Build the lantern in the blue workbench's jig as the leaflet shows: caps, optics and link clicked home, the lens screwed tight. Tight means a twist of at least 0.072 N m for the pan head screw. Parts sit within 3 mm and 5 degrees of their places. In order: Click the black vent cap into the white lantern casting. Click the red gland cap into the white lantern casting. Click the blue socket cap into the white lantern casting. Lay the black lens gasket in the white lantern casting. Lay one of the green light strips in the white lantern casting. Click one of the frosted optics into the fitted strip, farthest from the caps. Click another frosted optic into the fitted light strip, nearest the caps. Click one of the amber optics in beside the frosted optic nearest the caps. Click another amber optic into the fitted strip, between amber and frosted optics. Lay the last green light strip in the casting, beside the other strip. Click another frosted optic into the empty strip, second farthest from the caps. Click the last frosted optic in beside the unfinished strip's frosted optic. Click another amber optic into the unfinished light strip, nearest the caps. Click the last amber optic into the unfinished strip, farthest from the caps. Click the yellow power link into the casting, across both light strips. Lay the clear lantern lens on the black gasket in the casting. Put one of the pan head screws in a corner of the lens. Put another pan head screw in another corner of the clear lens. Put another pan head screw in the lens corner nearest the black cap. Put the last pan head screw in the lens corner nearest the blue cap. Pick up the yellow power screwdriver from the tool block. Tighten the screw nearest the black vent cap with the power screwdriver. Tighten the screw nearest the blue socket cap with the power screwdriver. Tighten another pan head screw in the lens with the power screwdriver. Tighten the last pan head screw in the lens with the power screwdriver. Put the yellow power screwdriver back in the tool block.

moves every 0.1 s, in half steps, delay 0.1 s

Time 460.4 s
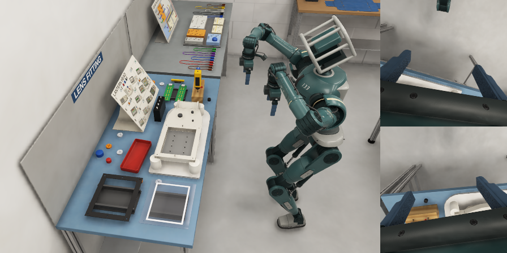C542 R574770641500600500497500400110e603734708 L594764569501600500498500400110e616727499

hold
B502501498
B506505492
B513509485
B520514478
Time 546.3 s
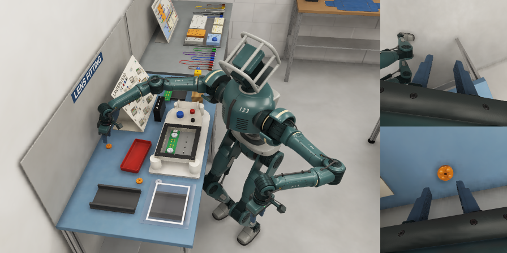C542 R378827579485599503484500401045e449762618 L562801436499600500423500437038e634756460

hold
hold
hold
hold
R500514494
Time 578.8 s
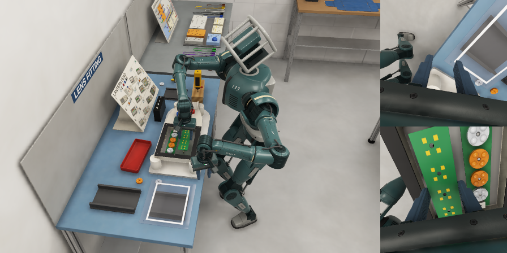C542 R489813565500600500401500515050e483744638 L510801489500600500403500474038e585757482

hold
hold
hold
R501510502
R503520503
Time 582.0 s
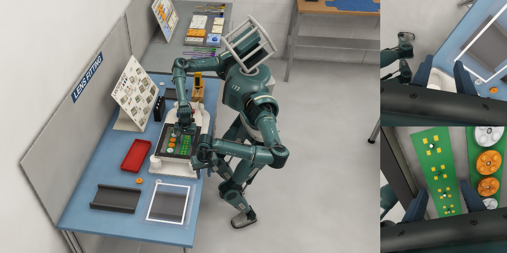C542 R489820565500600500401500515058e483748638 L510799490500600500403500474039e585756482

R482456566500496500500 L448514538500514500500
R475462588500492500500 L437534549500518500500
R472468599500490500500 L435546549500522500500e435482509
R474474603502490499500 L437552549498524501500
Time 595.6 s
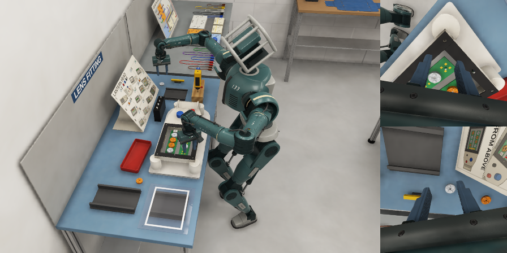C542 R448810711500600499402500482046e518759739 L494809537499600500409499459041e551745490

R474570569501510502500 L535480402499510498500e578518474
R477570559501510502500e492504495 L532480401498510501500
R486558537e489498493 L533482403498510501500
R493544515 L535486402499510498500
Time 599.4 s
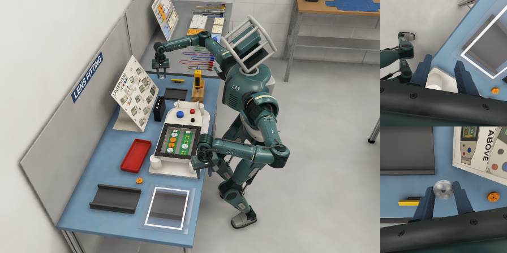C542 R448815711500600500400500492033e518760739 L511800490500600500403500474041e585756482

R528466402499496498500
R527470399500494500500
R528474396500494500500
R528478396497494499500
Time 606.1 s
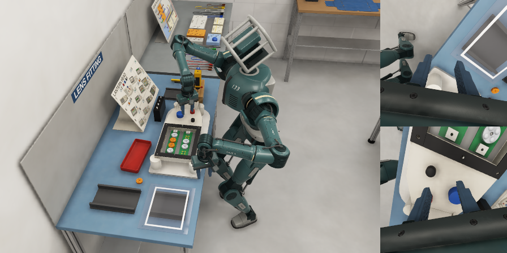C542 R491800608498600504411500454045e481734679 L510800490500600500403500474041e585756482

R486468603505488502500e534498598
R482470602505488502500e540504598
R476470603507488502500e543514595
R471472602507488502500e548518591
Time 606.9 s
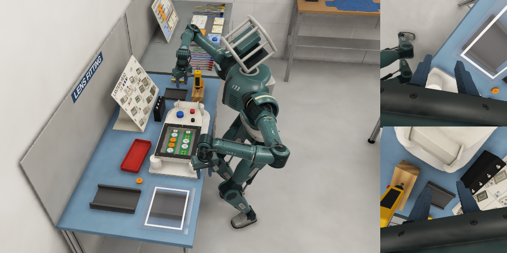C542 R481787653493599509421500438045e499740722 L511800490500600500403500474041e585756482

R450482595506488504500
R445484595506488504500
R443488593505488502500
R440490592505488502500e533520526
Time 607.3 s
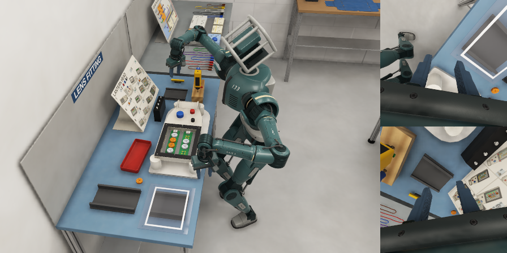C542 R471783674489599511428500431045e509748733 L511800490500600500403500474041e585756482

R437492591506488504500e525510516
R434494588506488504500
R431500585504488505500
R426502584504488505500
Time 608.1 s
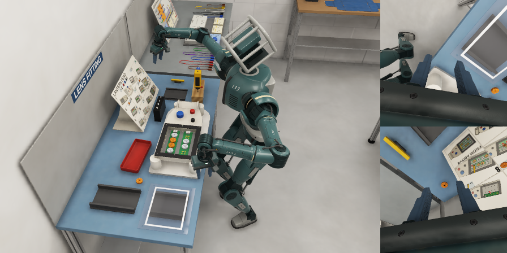C542 R441782711482598512442500419045e514753737 L510800490500600500403500474041e585756482

R422532573504488505500
R425540568504488505500
R428552565504488505500
R434564558504488505500e468502476
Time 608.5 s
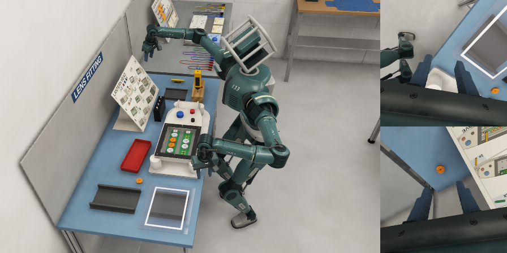C542 R424789727479597512450500414045e508753733 L510800490500600500403500474041e585756482

R443576548505488507500
R454584538505488507500
R469592526503492503500
R482590515501496502500
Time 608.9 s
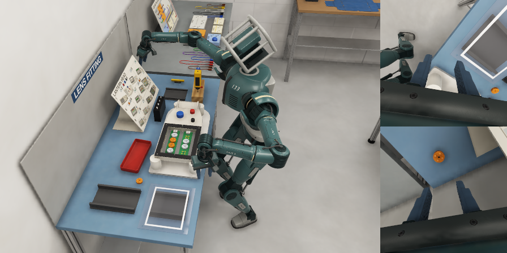C542 R412805737474596512458500409045e501756728 L510800490500600500403500474041e585756482

R492578507501498502500
R497566503
R498554501
R500544500
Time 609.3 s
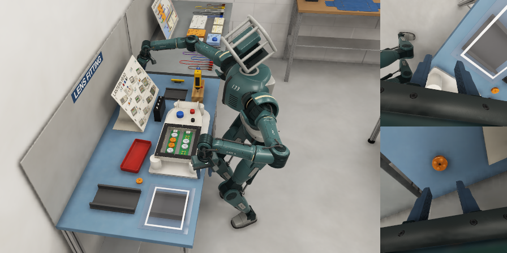C542 R409823739473596512459500409045e499761726 L510800490500600500403500474041e585756482

R500526500
hold
hold
R500498500
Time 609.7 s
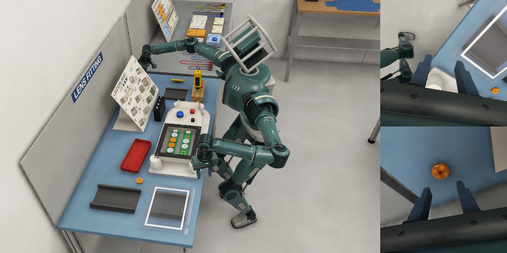C542 R409829739473596512459500409045e498764726 L510800490500600500403500474041e585756482

hold
hold
R504514499
R508528497
R506534498
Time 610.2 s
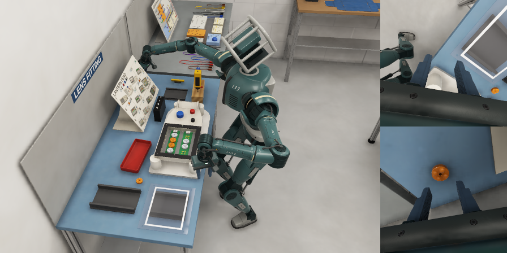C542 R410831739473596512459500409045e498764726 L510800490500600500403500474041e585756482

R502534499
R500532500
R500526500
R500516500
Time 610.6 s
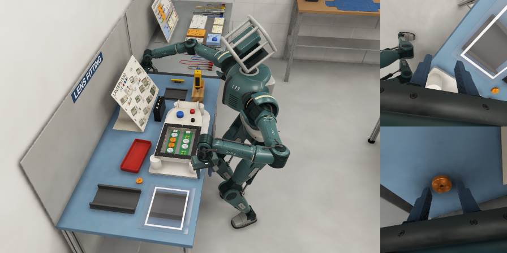C542 R410838739473596512459500409045e498767726 L510800490500600500403500474041e585756482

hold
hold
R500500500500500500460
R500500500500500500460
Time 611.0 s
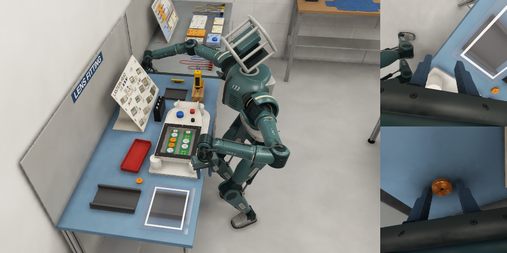C542 R410839739473596512459500409044e498767725 L510800490500600500403500474041e585756482

R500500500500500500461
hold
hold
hold
R500474500
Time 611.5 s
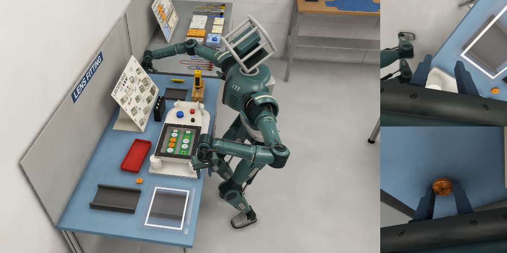C542 R410839739473596512459500409032e498767725 L510800490500600500403500474041e585756482

R500446500
R500420500
R500404500e507462506
R501396497
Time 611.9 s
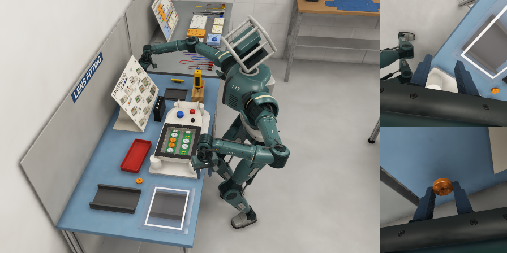C542 R410826739473596512459500409032e499764727 L510800490500600500403500474041e585756482

R506396493500502500500
R515402484500508500500
R524406472500514500500
R537418455500520500500
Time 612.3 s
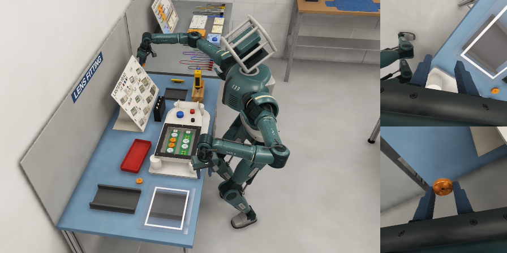C542 R413803736473595513456500410032e502756729 L510800490500600500403500474041e585756482

R547432442499524498500
R554446433499524498500
R559456427499524498500
R561466422499524498500
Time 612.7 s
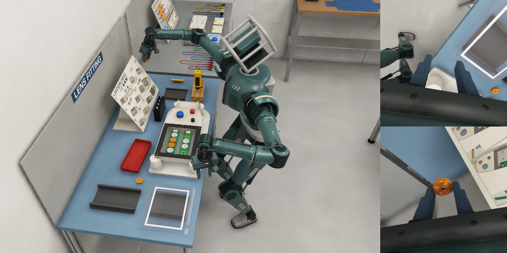C542 R424789723476595518441500419032e507753732 L510800490500600500403500474041e585756482

R562476418499524498500e508490504
R561482416498524501500e504486501
R562486413497526499500
R562492413499526498500
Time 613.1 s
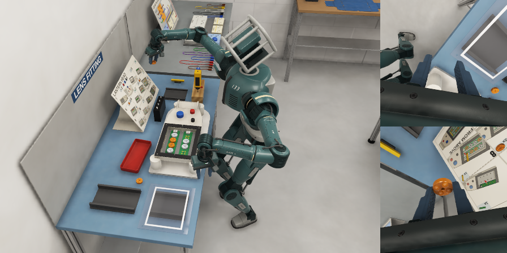C542 R437783705479595522427499432032e510751734 L510800490500600500403500474041e585756482

R559498410499524498500
R558500408497524499500
R558502408497524499500
R556506407499524498500e468472465
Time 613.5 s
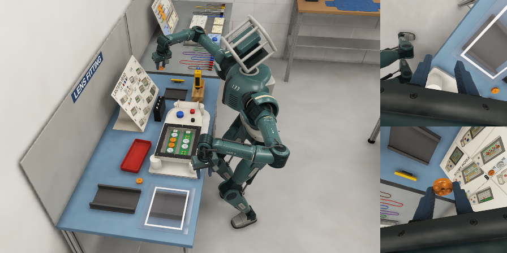C542 R451781686483595525415499447032e506748730 L510800490500600500403500474041e585756482

R553510406499524498500e467460457
R550510405497524499500e467454450
R550512403497524499500e464456443
R550516403499524498500e466448431
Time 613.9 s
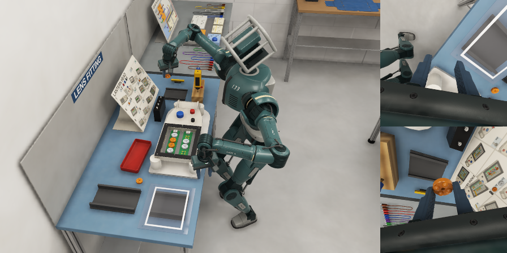C542 R462783666488595528407499463032e499740721 L510800490500600500403500474041e585756482

R545516403497524499500e466456425
R543518401497524499500e465468421
R542520404497524497500e465478415
R539522403497524499500e467482410
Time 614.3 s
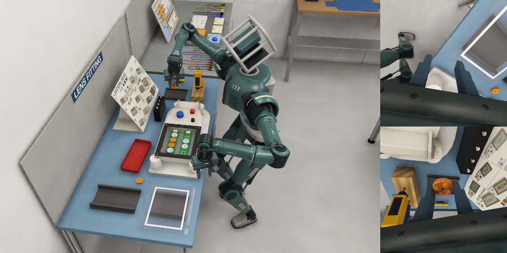C542 R472787645494595530402499481032e491730705 L511800490500600500403500474041e585756482

R536524400497524499500e472486406
R533526398497524499500
R530528402498524501500
R528530402500524500500
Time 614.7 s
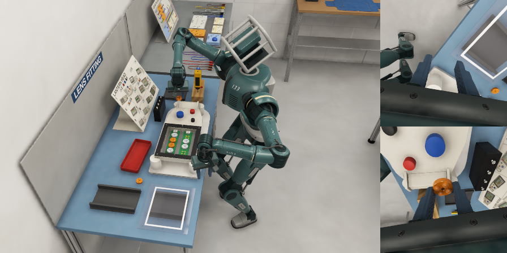C542 R480792623500595530400500500032e485727684 L510801490500600500403500474041e585756482

R526532403499524498500
R524534404497522499500
R522536403498524501500e504518405
R520540403498524501500e509522403
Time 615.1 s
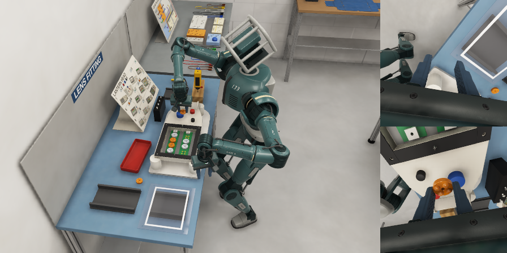C542 R486799602505595530402500518032e482730661 L510800490500600500403500474041e585756482

R519546406498522501500
R514552416498518501500
R511556430498512501500e508552433
R507552455
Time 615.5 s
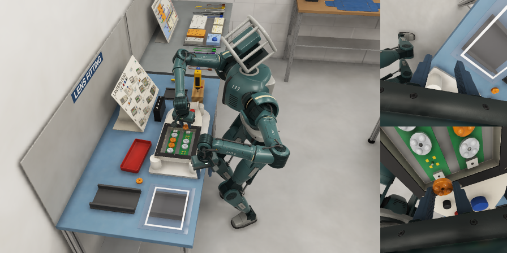C542 R490809582510595528406500533032e485737641 L510800490500600500403500474041e585756482

R502542482
R499524496
hold
hold
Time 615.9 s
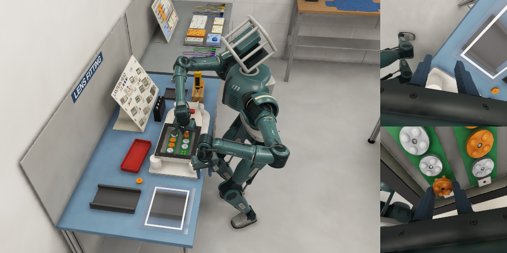C542 R490817578510596528406499534032e485744635 L510800490500600500403500474041e585756482

hold
R503506503500502500500
R504510505500504500500
R503506503
hold
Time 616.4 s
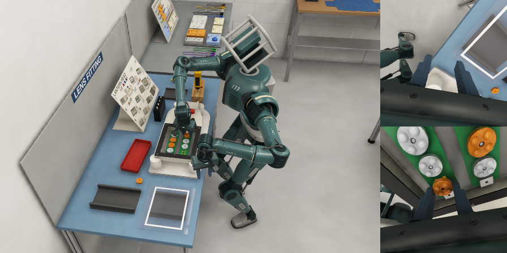C542 R491818578510596528407499536032e485744635 L510800490500600500403500474041e585756482

R500504500
R500508500
R500512500
R500512500
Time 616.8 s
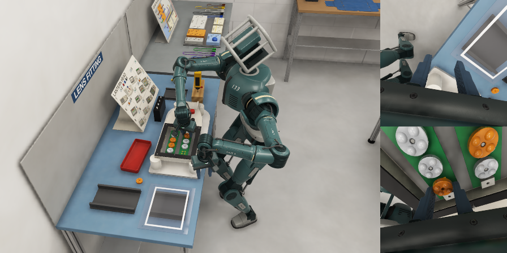C542 R491819578510596528407500536032e485745635 L510800490500600500403500474041e585756482

R500514500
R500516500
hold
R500516500
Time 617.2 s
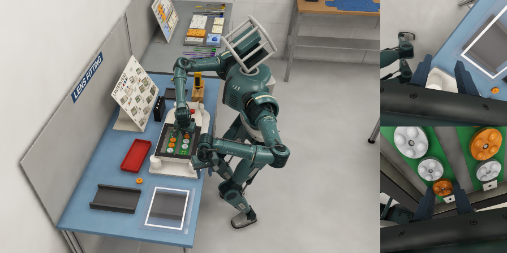C542 R491821578510596528407500536032e485746635 L511800491500600500403500474041e585756482

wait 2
R500510500
R500504500
R500500500
hold
R500498500
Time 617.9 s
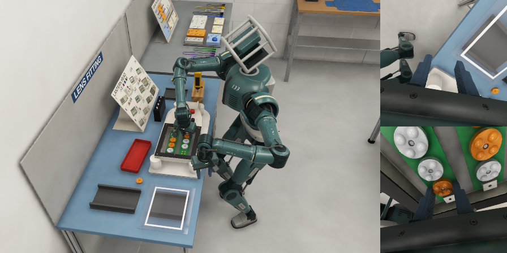C542 R491821578510596528407500536032e485746635 L510800490500600500403500474041e585756482

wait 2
R500500500
R500502500500500500514
R500502500500500500509
hold
R498502501
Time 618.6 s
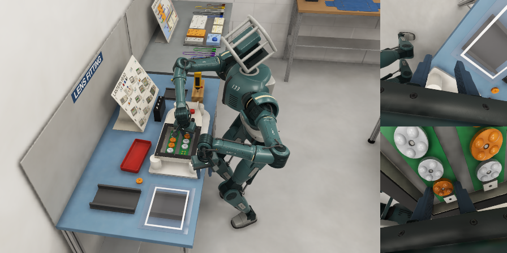C542 R491821578511596527407500536041e485746635 L511800490500600500403500474041e585756482

hold
hold
R498476501
R498452501
R500444500
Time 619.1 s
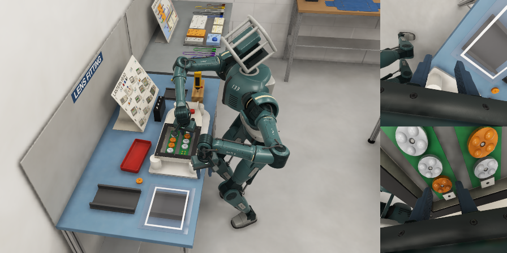C542 R491817578510596527407500536041e485745635 L510801490500600500403500474041e585756482

R502454499
R502472499
hold
hold
